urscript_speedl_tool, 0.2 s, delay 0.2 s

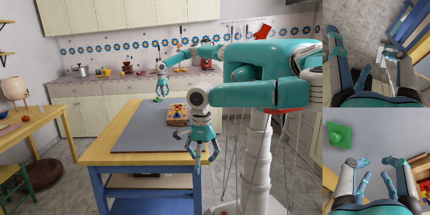R -24 420 1472, 1 100 0, 16 0 -99, 37, tips 0 -26 123, 26 0 123, 0 25 123, -25 0 123. L 103 388 565, 0 100 0, -93 0 36, 38, tips 0 25 123, 92 0 112, 0 -26 123, -96 0 109. Base. Camera 518, -3 34 94, 100 9 0

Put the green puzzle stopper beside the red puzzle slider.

speedl(in_tool([-0.069, -0.194, 0.027, -0.02, -0.03, 0.40]), a=5) # right
rq_move(179) # right
set_thumb([0.000, 0.000, 0.000]) # right
set_index([0.000, 0.000, 0.000]) # right
set_middle([0.000, 0.000, 0.000]) # right
set_ring([0.000, 0.000, 0.000]) # right
speedl(in_tool([0.000, 0.000, 0.000, 0.00, 0.00, 0.00]), a=5) # left
rq_move(179) # left
set_thumb([0.000, 0.000, 0.000]) # left
set_index([0.000, 0.000, 0.000]) # left
set_middle([0.000, 0.000, 0.000]) # left
set_ring([0.000, 0.000, 0.000]) # left
set_base([0.000, 0.000, 0.00])
